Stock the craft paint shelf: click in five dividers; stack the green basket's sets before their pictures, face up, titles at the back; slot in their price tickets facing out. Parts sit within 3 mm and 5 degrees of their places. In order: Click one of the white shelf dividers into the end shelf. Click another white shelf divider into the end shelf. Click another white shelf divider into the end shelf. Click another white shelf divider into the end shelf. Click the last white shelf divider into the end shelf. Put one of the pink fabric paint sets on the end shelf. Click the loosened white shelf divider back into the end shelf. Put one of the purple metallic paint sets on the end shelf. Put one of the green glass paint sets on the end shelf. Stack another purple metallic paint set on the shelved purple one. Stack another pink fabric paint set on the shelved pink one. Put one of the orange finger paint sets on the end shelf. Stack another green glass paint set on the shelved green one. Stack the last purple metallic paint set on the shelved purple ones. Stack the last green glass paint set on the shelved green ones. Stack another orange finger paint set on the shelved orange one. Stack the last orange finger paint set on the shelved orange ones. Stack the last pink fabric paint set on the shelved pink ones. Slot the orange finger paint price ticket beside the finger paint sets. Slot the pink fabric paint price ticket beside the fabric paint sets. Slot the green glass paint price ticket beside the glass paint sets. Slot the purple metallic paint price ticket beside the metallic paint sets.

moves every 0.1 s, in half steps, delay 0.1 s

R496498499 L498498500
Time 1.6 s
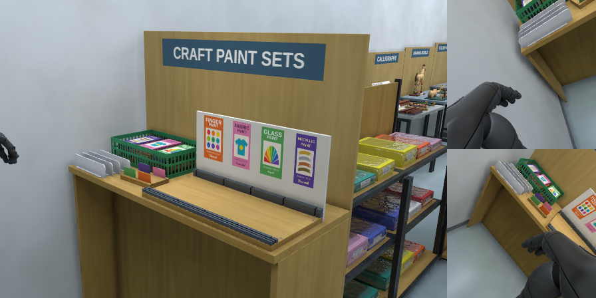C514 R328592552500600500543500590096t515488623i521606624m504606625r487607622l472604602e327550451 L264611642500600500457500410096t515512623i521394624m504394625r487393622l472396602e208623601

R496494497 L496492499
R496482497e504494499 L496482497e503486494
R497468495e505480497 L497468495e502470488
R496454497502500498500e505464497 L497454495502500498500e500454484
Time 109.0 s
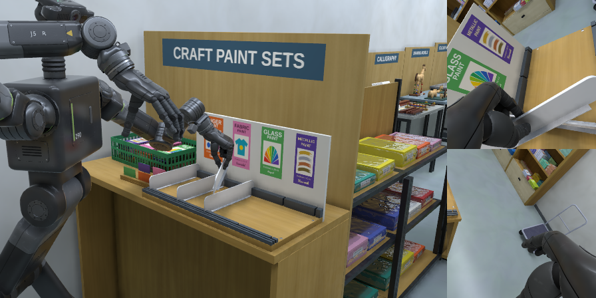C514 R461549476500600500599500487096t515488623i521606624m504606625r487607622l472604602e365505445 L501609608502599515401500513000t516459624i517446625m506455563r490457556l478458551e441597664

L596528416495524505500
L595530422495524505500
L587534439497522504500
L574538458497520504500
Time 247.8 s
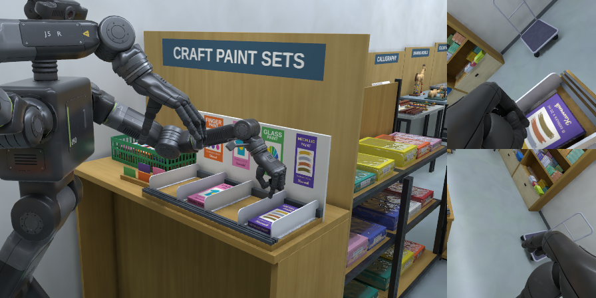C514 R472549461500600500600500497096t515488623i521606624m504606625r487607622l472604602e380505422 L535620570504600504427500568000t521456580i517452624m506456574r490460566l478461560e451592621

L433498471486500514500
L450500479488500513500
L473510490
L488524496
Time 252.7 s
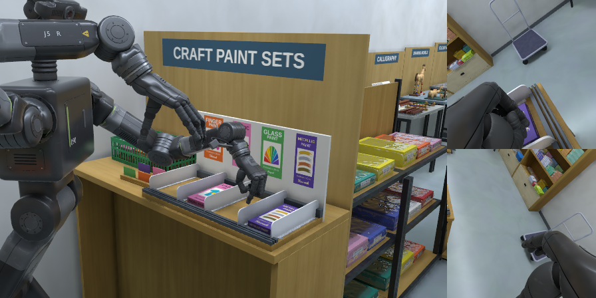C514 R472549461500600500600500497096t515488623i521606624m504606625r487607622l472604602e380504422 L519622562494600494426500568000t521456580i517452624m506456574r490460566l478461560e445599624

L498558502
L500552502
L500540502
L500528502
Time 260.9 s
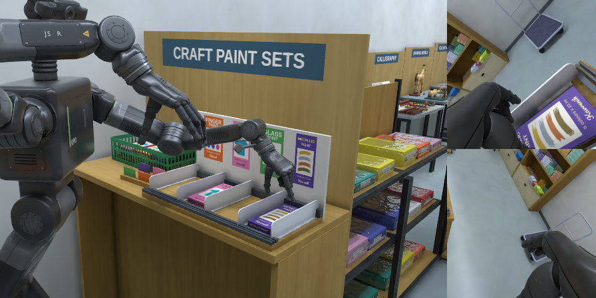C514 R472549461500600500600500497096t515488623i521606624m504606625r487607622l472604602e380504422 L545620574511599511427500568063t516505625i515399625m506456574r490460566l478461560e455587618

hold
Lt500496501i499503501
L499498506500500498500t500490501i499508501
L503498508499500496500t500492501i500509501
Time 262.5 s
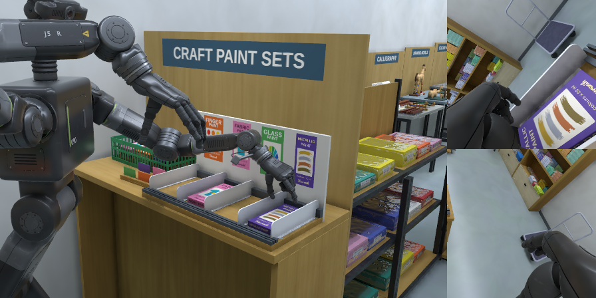C514 R472549461500600500600500497096t515488623i521606624m504606625r487607622l472604602e380504422 L550627580527596507430514570054t515500624i515406626m506456575r490460567l479461560e450593623

L495536503
L495528505
L495522505
L495516505
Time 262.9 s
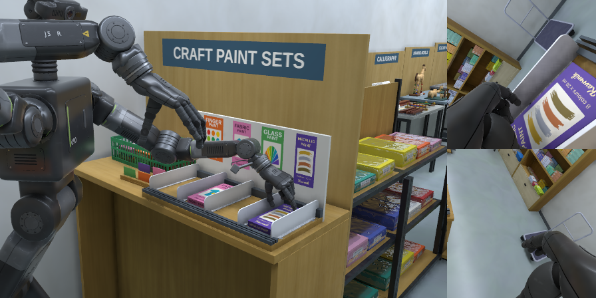C514 R472549461500600500600500497096t515488623i521606624m504606625r487607622l472604602e380504422 L549634580527596507430514570052t515498624i515407626m506456575r490460567l479461560e448595622

L495512505t500502500
L495512505
L495512505t501503500
L495512505
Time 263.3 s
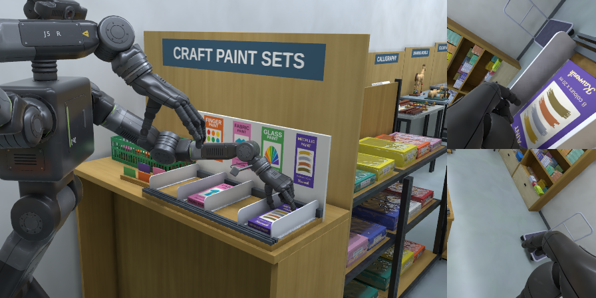C514 R472549461500600500600500497096t515488623i521606624m504606625r487607622l472604602e380504422 L549635580527596507430514570051t514498624i515407626m506456575r490460567l479461560e448596621

Lt502504500
Lt503505500
L497506506
L497496506t503506500
L497472506t504506500
L497446506t503506499
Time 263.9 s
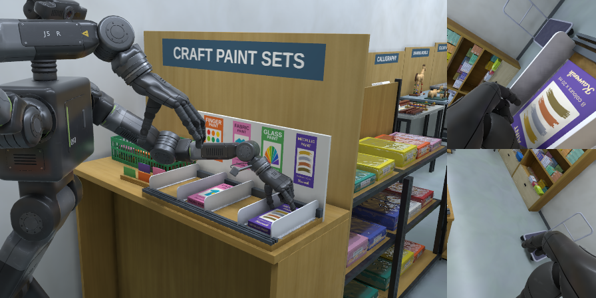C514 R472549461500600500600500497096t515488623i521606624m504606625r487607622l472604602e380504422 L549635580527596508430514570052t514498625i515407626m506456575r490460567l479461560e448596621

L497426504498500500500t502505499
L494424499499500504500
L488444484502498512500t499499500
L485466474505496521500t498497500
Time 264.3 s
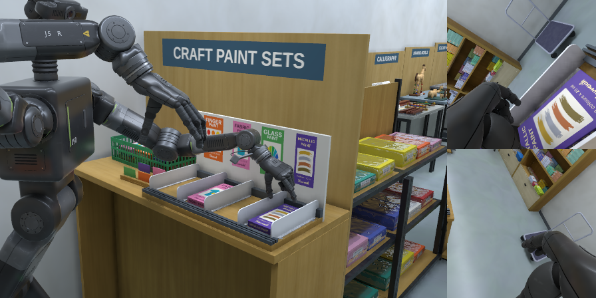C514 R472549462500600500600500497096t515488623i521606624m504606625r487607622l472604602e380505422 L549624580526596507430514570057t517503624i515407626m506456575r490460567l479461560e450593623

L486488472505494523500
L487494476503496521500t499498500
hold
hold
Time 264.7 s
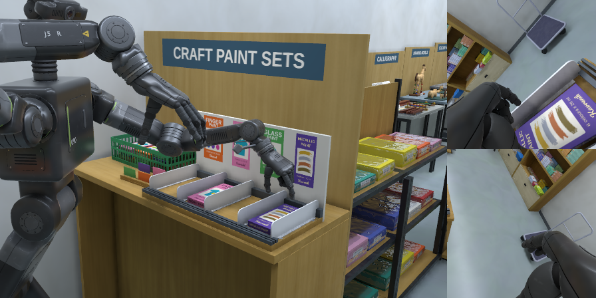C514 R472549461500600500600500497096t515488623i521606624m504606625r487607622l472604602e380504422 L546620575512599511427501568054t515500624i515407626m506456575r490460567l479461560e454588618

hold
hold
hold
Lt504497501i501497499
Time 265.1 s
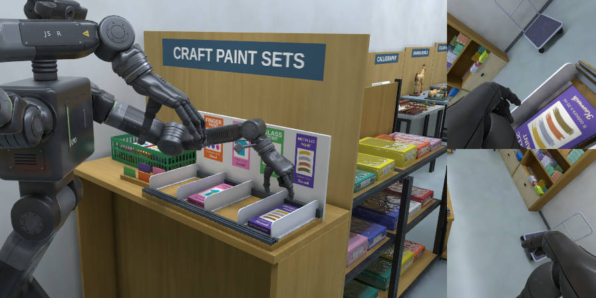C514 R472549462500600500600500497096t515488623i521606624m504606625r487607622l472604602e380504422 L545620575510599511427500568054t515500624i515407626m506456575r490460567l479461560e455587618

Lt531479500i502484495m499498516r500501505l500500501
Lt553452487i506470488m498473544r498493531l500500514
Lt552429468i508462480m498422545r494453553l492479540
Lt519421454i509468479m499401516r490408534l482436537
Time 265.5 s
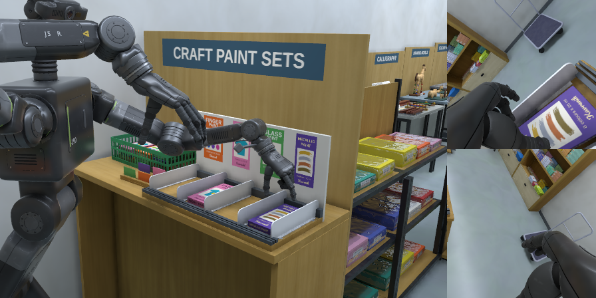C514 R472549461500600500600500497096t515488623i521606624m504606625r487607622l472604602e380504422 L545620575510599511427500568045t545482625i517391621m505454594r491461576l479461563e455587618

Lt489437459i506480484m500416483r493404500l479424514
Li504490490r499443483l487438487
Lt492490492i500499499m500488490r501482488l495474484
L498498502t496505505i494522518m499518512r501507505l501492494
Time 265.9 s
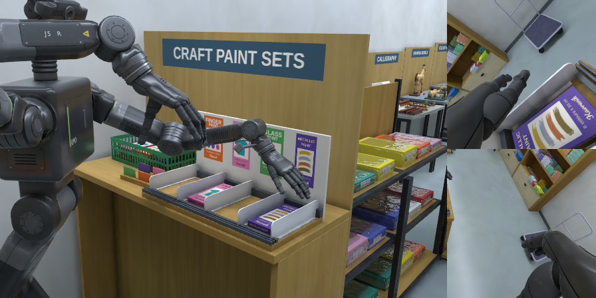C514 R472549461500600500600500497096t515488623i521606624m504606625r487607622l472604602e380504422 L545620575510599511427500568031t562400575i526359599m504350606r481363605l459388595e455587618

Lt495521513i491555530m499567521r503545517l503519512
Lt483534513i492581523m501600490r506587497l512561510
Lt472543504i497573508m503584456r507586461l517577482
Lt470537495i500543498r506552447l514558462
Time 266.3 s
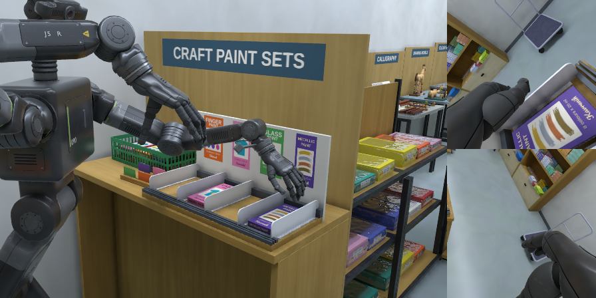C514 R472549461500600500600500497096t515488623i521606624m504606625r487607622l472604602e380504422 L545620575510599511427500568000t552416587i517407627m504414624r484408620l464404602e455587618

Lt479525495l509522462
Lt488514497i500505499m501501492l504503485
Lr500500496l501500494
L488498498498498502500t498501497l500500497
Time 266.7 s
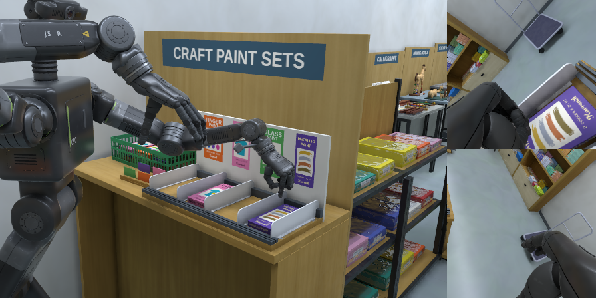C514 R472549461500600500600500497096t515488623i521606624m504606625r487607622l472604602e380504422 L545620575510599511427500568000t524454584i517450625m506456576r490460567l477462563e455587618

L473496490495498505500t499500497
L454496482491500509500e487516518
L433496473486500512500
L420500467484500516500
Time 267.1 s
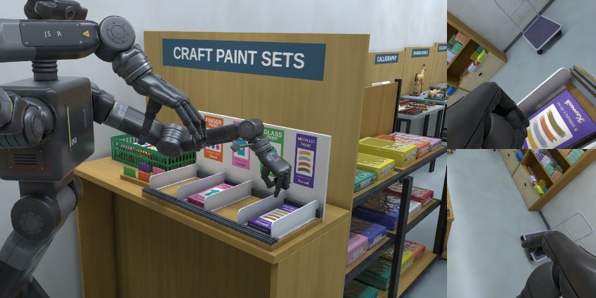C514 R472549461500600500600500497096t515488623i521606624m504606625r487607622l472604602e380505422 L541619572507599508427500568000t521455581i517452625m507456574r490460566l477462560e453589619

L414498462481500518500
L426498468484500516500
L441498474486500512500
L462506485491500509500
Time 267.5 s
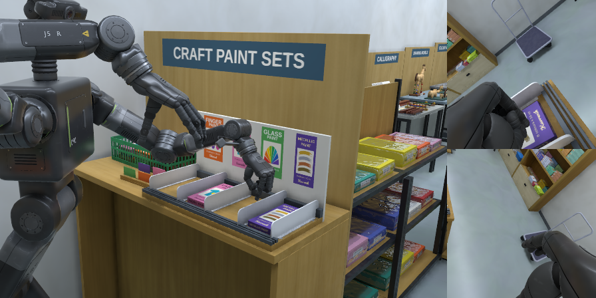C514 R472549461500600500600500497096t515488623i521606624m504606625r487607622l472604602e380505422 L525620565497600497426500568000t521455580i517452625m507456574r490460566l477462560e448596623

L481516493
L494532501
L500548502
L500558502
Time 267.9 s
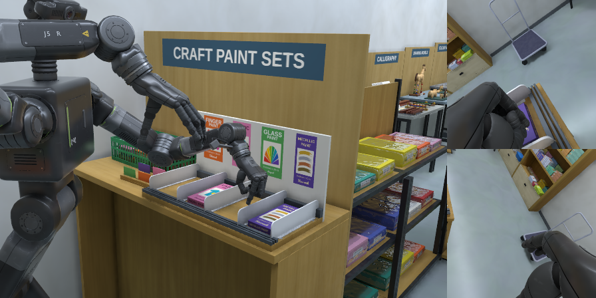C514 R472549461500600500600500497096t515488623i521606624m504606625r487607622l472604602e380505422 L520623562493599493426500568000t521455580i517452625m507456574r490460566l477462560e445599624

L498558502
L498546502
L498534502
L500522502
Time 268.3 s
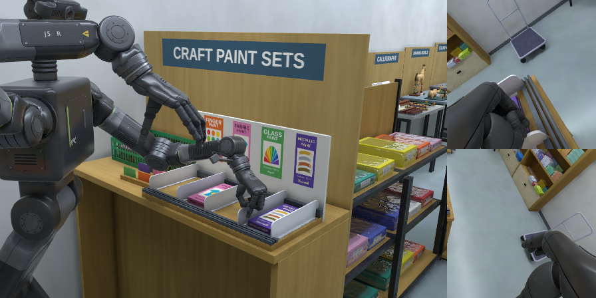C514 R472549461500600500600500497096t515488623i521606624m504606625r487607622l472604602e380505422 L520634562493599493426500568000t521455580i517452625m507456574r490460566l477462560e442603623

L499528504
L501532506
L505532509t500501500
L507532509
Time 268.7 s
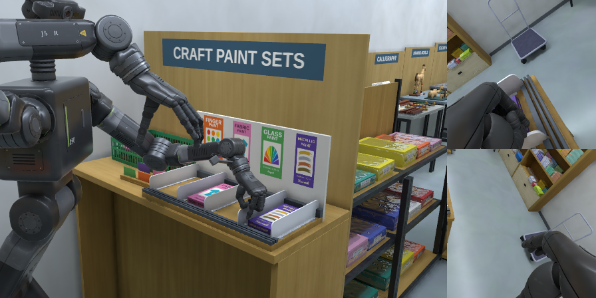C514 R471549461500600500600500497096t515488623i521606624m504606625r487607622l472604602e380504422 L520634562494599492426501568000t521456580i517452625m507456574r490460566l477462560e442603622

L507532509
L505532509
Lt499500500
L497518510
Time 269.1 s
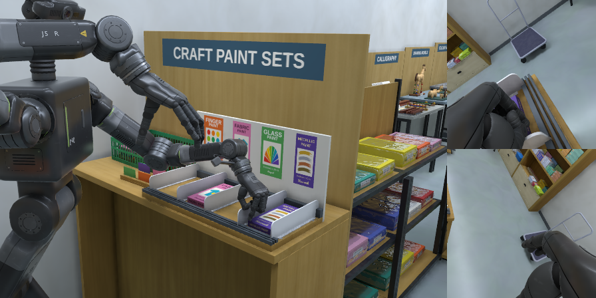C514 R472549461500600500600500497096t515488623i521606624m504606625r487607622l472604602e380504422 L522635562493599493426500568000t522455580i517452625m507456574r490460566l477462560e443602621

L492508511t498502501
L492492511
L494468511
L497442510t499503502
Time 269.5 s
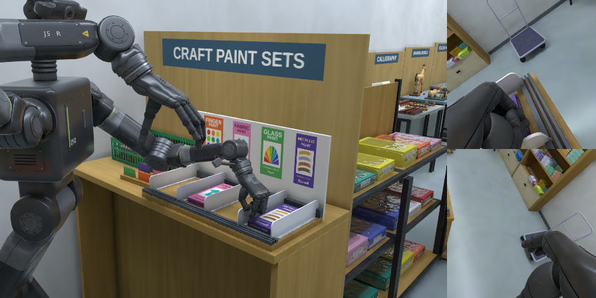C514 R472549461500600500600500497096t515488623i521606624m504606625r487607622l472604602e380504422 L521636562492599493426499568000t521454579i517452625m507456574r490460566l477462560e443602622

L499426504
L509428505501500496500t501500500
L527444512505500495500
L545468522511500491500
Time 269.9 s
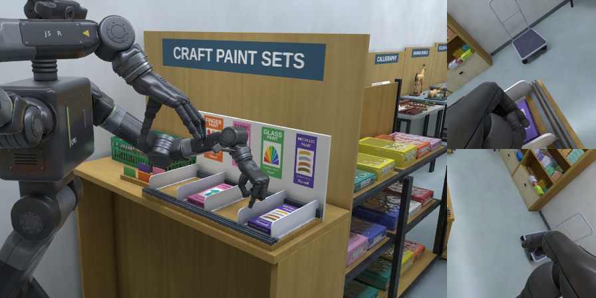C514 R472549462500600500600500497096t515488623i521606624m504606625r487607622l472604602e380505422 L522624564494600493426500568000t520456581i517452625m507456574r490460566l477462560e446599623

L562486531514500488500
L572496536516500484500
L574498538517500482500
L564498533516500484500
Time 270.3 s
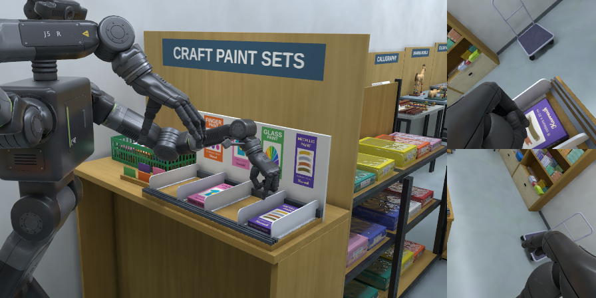C514 R472549461500600500600500497096t515488623i521606624m504606625r487607622l472604602e380505422 L534620569501600502426499568000t521456580i517452625m507456574r490460566l477462560e451592621

L551496527512500487500
L530496516507500491500
L513498510
hold
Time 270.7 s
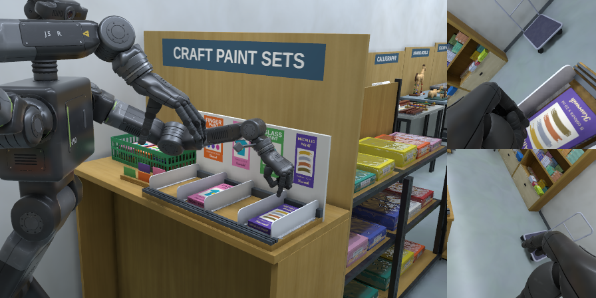C514 R472549461500600500600500497096t515488623i521606624m504606625r487607622l472604602e380505422 L545620574509599510426500568000t521456580i517452625m507456574r490460566l477462560e455587618

L497498504500500500500
hold
hold
Lt500499508i499492503
Lt498508529i498473504
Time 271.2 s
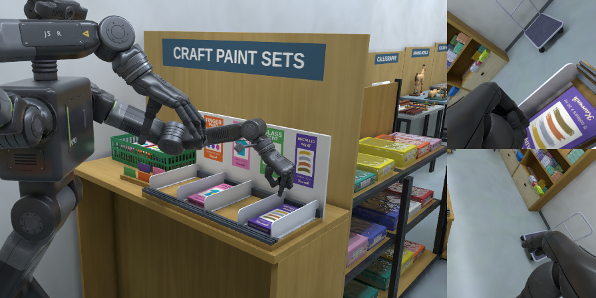C514 R472549461500600500600500497096t515488623i521606624m504606625r487607622l472604602e380505422 L545620575510599511426500568000t521456581i517452625m507456574r490460566l477462560e455586618

Lt496532543i498455502l501499500
Lt495551534i499453497
Lt496546516i500465495
Lt498529500
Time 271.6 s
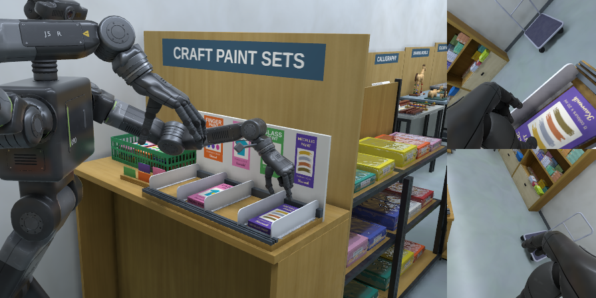C514 R472549461500600500600500497096t515488623i521606624m504606625r487607622l472604602e380505422 L545620575510599511426500568046t516492625i515406627m507456574r490460566l478461560e455586618

Lt499512498
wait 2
L498498502
hold
Lt500495501i500502500
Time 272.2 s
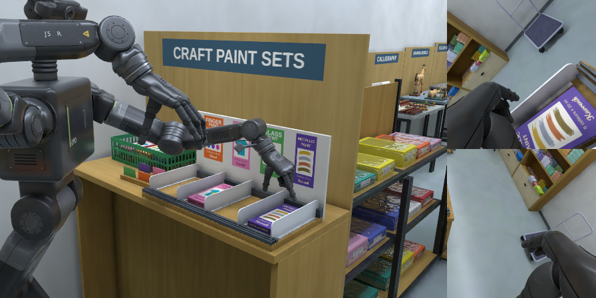C514 R472549461500600500600500497096t515488623i521606624m504606625r487607622l472604602e380505422 L545620575510599511426500568071t515512623i515396624m507456574r490460566l478461560e455586618

L501498508501502496500t500491501i500507501
L508498517499502490500i500510501
L516498528500504482500t500494500i500502499
L525498540500504474500t500496500i500499499
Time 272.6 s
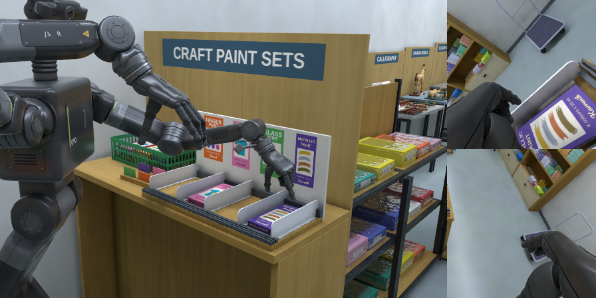C514 R472549461500600500600500497096t515488623i521606624m504606625r487607622l472604602e380505422 L547620576514598511427503568057t515503624i515406627m507456574r490460566l478461560e454587619

L523498537499506476500t500498500i500499499
L518500531501504480500t500491501i500507501m500500499l501500499
L510508515t500499500i500501500m499500500l501500500
L503520506i500501500
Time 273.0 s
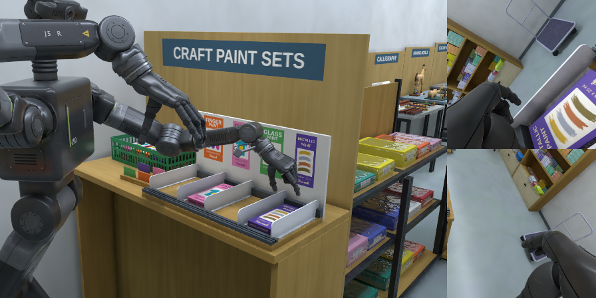C514 R472549462500600500600500497096t515488623i521606624m504606625r487607622l472604602e380505422 L552620583529595511431513571051t515497625i515408626m507456574r490460566l479461560e452589623

L498530502m500500501
L498534502
L498540502
L498544502
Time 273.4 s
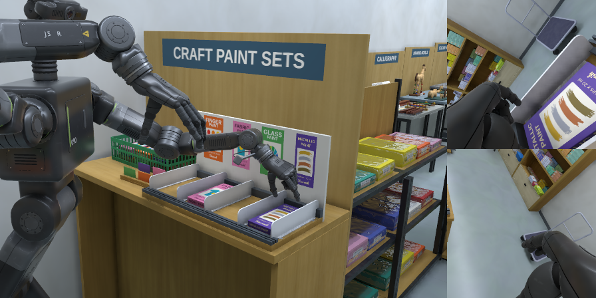C514 R472549461500600500600500497096t515488623i521606624m504606625r487607622l472604602e380505422 L552626583529595511431513571053t515499624i515407626m506456574r490460566l479461560e451592623

L496540501
L495530505
L495520505
L495516505
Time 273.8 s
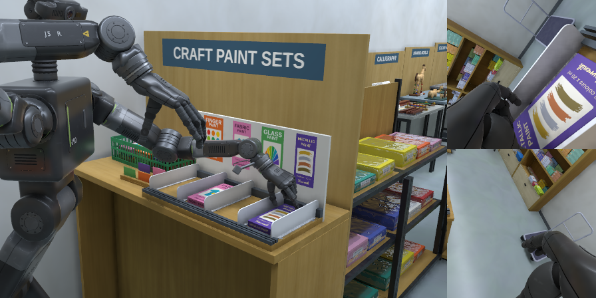C514 R472549461500600500600500497096t515488623i521606624m504606625r487607622l472604602e380505422 L552634583530595511431514571052t515499624i515407626m506456575r490460566l479461560e450594622

L495514503t500502500
L497512504
L497510504t501503500
L500510502
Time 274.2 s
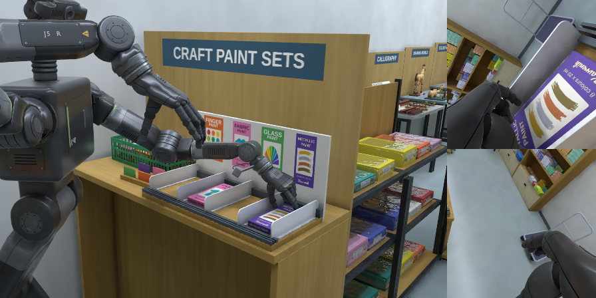C514 R472549461500600500600500497096t515488623i521606624m504606625r487607622l472604602e380505422 L552635583529595511431513571052t514498624i515407626m506456575r490460566l479461560e449595621

hold
hold
L497504504t503502500
L497496506
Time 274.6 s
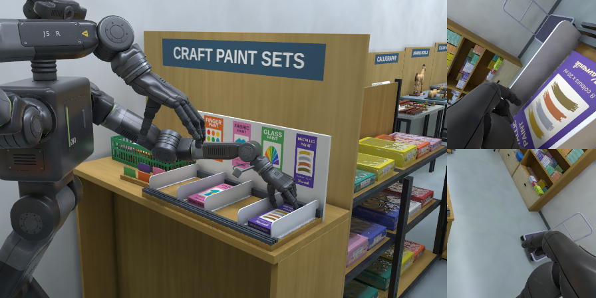C514 R472549461500600500600500497096t515488623i521606624m504606625r487607622l472604602e380504422 L552636582529595511431513571053t513499624i515407626m506456575r490460566l479461560e450594621

L497472506
L497446504t503503500
L498424500498500500500
L493424495498500502500t500502500
